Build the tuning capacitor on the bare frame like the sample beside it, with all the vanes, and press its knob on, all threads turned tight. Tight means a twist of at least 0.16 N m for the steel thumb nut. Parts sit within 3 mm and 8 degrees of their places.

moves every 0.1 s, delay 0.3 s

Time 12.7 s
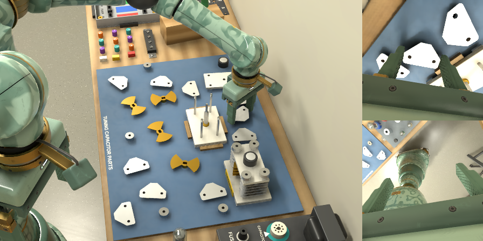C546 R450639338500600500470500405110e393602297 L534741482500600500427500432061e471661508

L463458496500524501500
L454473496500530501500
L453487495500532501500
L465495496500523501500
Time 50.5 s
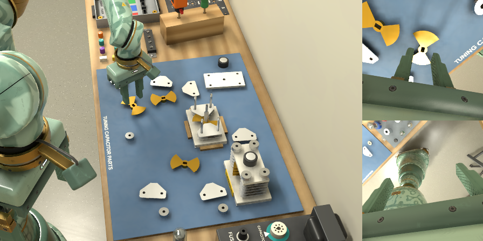C546 R450639339500600500470500405110e393601297 L462737493501600500419500441031e432645547

L500500500
hold
L500500500
hold
L500500500
hold
L499503500
L499506500499499500500
L500510500
L500513500500500500500
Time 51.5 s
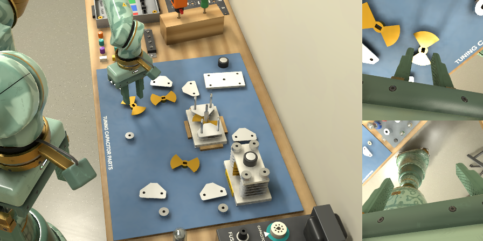C546 R450639339500600500470500405110e393601297 L462737493500600500419500441031e432645547

L499512500
L499508500
L500503500
L500500500500500500469
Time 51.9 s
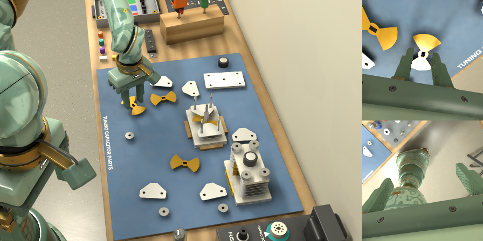C546 R450639339500600500470500405110e393601297 L462742493500600500419500441031e434647547

hold
hold
hold
L500498500
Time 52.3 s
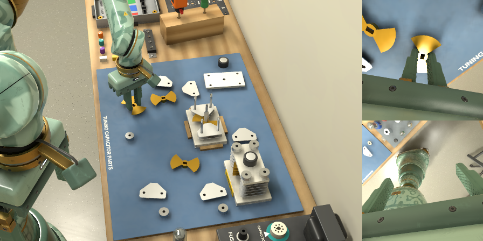C546 R450639339500600500470500405110e393601297 L462744493500600500419500441017e435648546

L500492500
L501482499
L508467496500499500500
L518455492500498500500
L534453485500496500500
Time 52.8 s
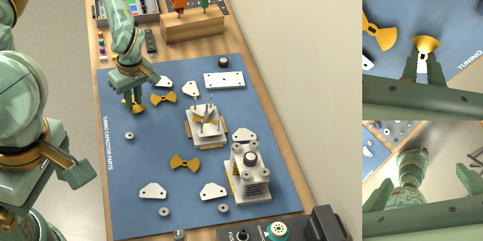C546 R450639339500600500470500405110e393601297 L462741493500600500419500441016e434647546

L548459479500494500500
L555473475501493500500e541506479
L558487474500493500500
L559494474500493500500
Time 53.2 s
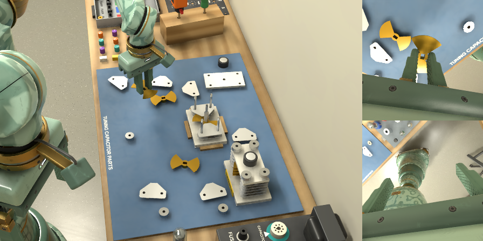C546 R449639339500600500470500405110e393601297 L470725489501600499422500438016e434644547

L556498474500493499500
L552500476500494499500
L546501479500495499500
L530500486500497499500
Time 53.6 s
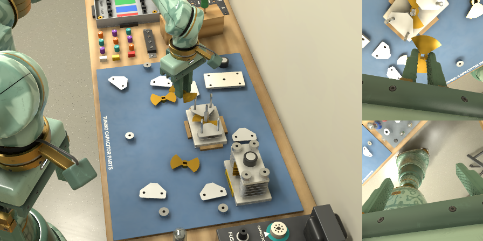C546 R450639339500600500470500405110e393602297 L498717476499600500430499429016e453647535

L516500493500498498500
hold
hold
L500500500500500500500
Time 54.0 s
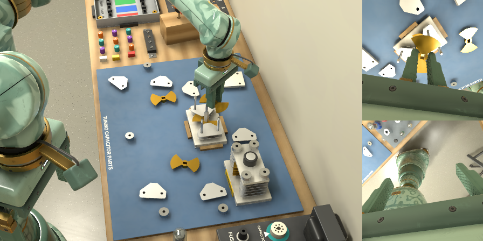C546 R450639338500600500470500405110e393602297 L514717469499600500434499425016e466650521

hold
hold
L497499503
L493500505
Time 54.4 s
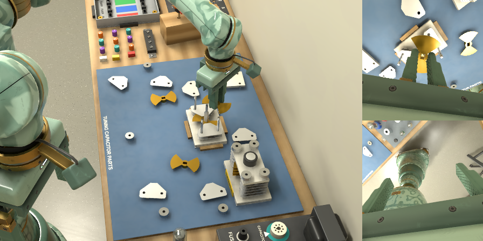C546 R450639339500600500470500405110e393602297 L516717468501600500435500424016e466650520

L489502508
L488503511
L490505509
L493506505
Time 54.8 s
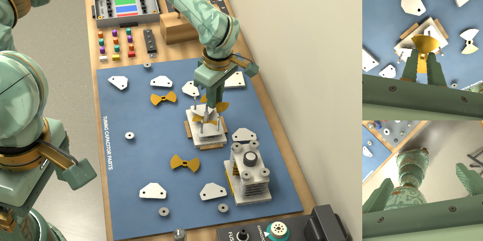C546 R450639338500600500470500405110e393602297 L514717470501600500435500424016e465650521

L497506502
L499507501
L499509500
L500510500
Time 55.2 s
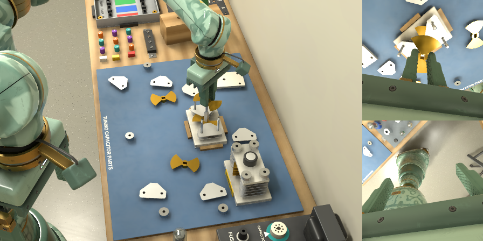C546 R450639339500600500470500405110e393602297 L511720473501600500435500424016e462650525

L500510500
L500510500
L499509500
L499507500
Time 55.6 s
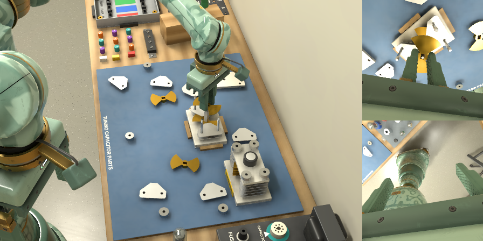C546 R450639339500600500470500405110e393602297 L511724473501600500435500424016e462652525

L500504500
L500502500
hold
hold
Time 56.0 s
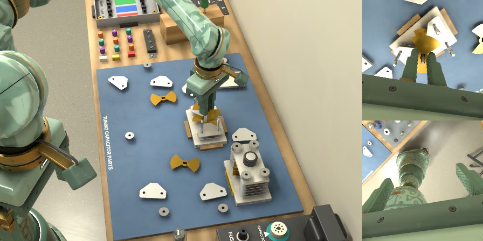C546 R450639339500600500470500405110e393602297 L511728473501600500435500424016e462654524

hold
L499502500
L499505500
L500509500
L500512500
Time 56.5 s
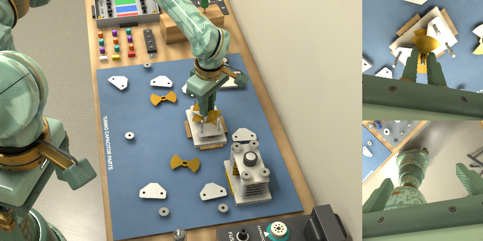C546 R450639339500600500470500405110e393602297 L511728473501600500435500424016e462654524

L500513500
L499511500
L500506500
L500503500e502499498
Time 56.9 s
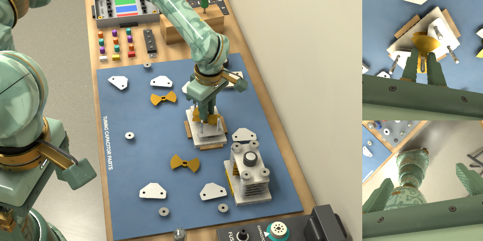C546 R450639339500600500470500405110e393602297 L511733473501600500435500424016e463656523

Le502496499
hold
hold
L500500500
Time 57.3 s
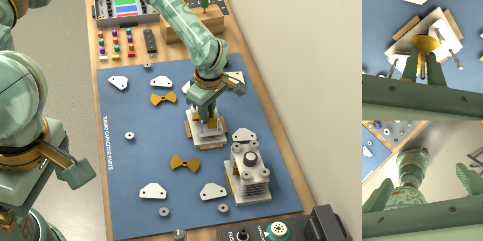C546 R450639339500600500470500405110e393602297 L511736473501600500435500424016e463657522

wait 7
L500500500500500500510
hold
hold
L499494500
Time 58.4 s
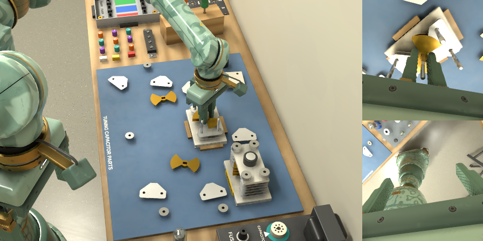C546 R450639339500600500470500405110e393602297 L511736473501600500435500424016e463656522

L499487500
L499473498
L497458496500502500500
L490455486500508500500
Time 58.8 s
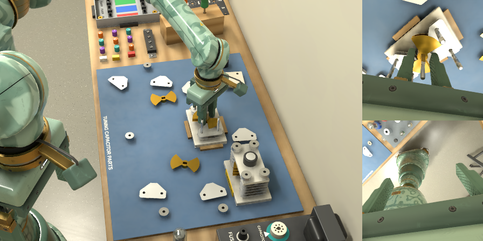C546 R450639339500600500470500405110e393602297 L511735473500600500435500424026e463656522

L482461471500514500500
L475474459500520500500
L470487451500524501540
L467502447501526501540
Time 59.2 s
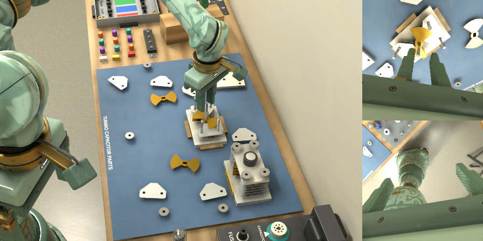C546 R450639339500600500470500405110e393602297 L509719470501600499431500428026e463650525

L466514446500527500535
L466527446500527500500
L467539447500527501500
L470543452499524501500
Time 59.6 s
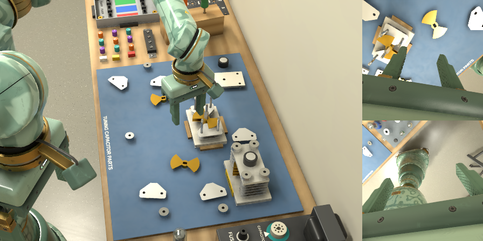C546 R450639339500600500470500405110e393602297 L496713449501600500411501455066e469649516

L475540461499519500500
L484529476499512500500
L493516489499505500500
L498507497
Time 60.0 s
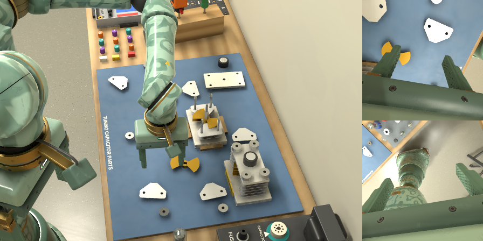C546 R450639338500600500470500405110e393602297 L482729426500600500400500494073e475661497

hold
hold
hold
L500502501
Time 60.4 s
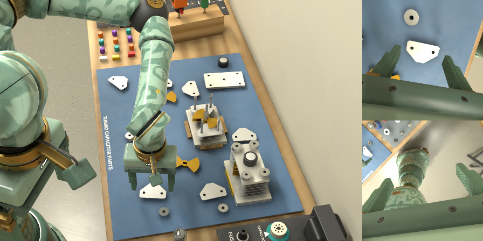C546 R450639339500600500470500405110e393602297 L478737420500600500400500505073e475667490

L500506501
L500511500
L500513500
L499511500
L499508500
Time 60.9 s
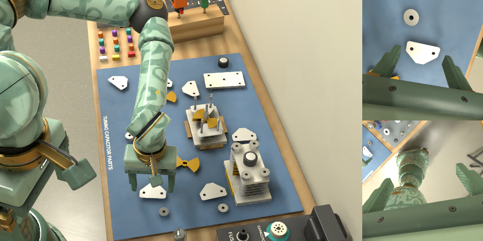C546 R450639338500600500470500405110e393602297 L478739420500600500400500505073e475668490

hold
L500501500500500499460
L499500500500500499460
L499500500500500500460
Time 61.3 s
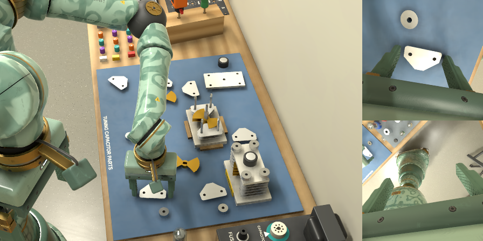C546 R450639338500600500470500405110e393602297 L478744420500600500400500505073e474671490

L499500500500500500490
L500498500500500500490
L500492501500500500490
L501482502
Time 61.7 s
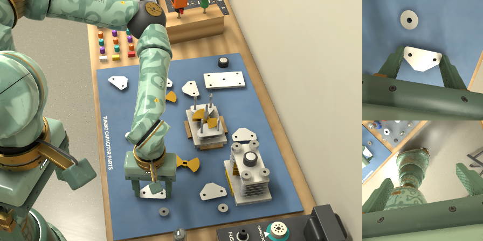C546 R450639338500600500470500405110e393602297 L478744420501600500400501505061e474671490

L506467507500499500500
L514455515500497501500
L526453527500495501500
L535459538501493500500
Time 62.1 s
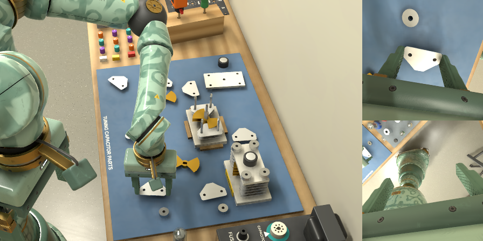C546 R450639338500600500470500405110e393602297 L478740420501600500400501505061e474668491

L541473544501492500500
L543487546500492500500
L543495546500492500500
L540499543501493500500
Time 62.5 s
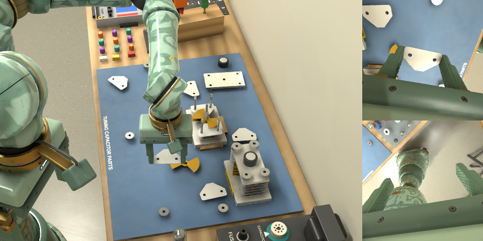C546 R450639338500600500470500405110e393602297 L486723429500600499400500499061e475656502

L532500535501494499500
L522500524500496499500
L512499512500498499500
L504499504
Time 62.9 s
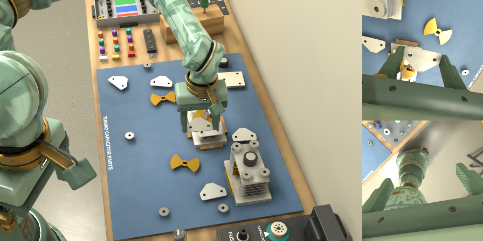C546 R450639339500600500470500405110e393602297 L507718451500600500401500486061e470653513

hold
hold
hold
hold
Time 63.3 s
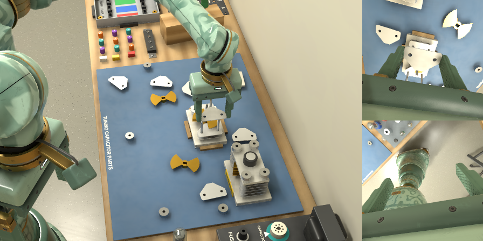C546 R450639338500600500470500405110e393602297 L514718458501600500402501482061e469653515

hold
L499500500
hold
L499499500
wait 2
L499501504
L498502508
L497506510
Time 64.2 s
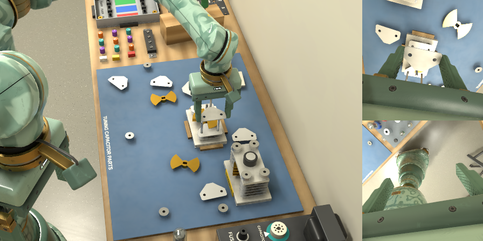C546 R450639339500600500470500405110e393602297 L513718458501600500402501482061e469653515

L497510511
L498511508
L499508503
L499506501
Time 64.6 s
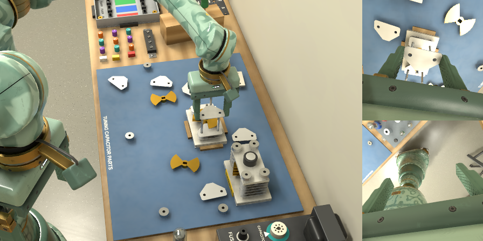C546 R450639339500600500470500405110e393602297 L512720461501600500402501482061e468653517

L499504500
hold
hold
hold
